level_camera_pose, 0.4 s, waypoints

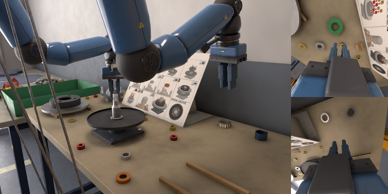R 253 153 692, 12 99 10, 59 1 -81, 18. L -140 252 974, 0 100 1, 100 0 1, 18. Base. Camera 341, -1 26 96, 100 2 0
R563538423512599510559501419018 L465563494500600501600500501018 B500500500

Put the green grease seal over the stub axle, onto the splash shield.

L461573503501598519600500493058
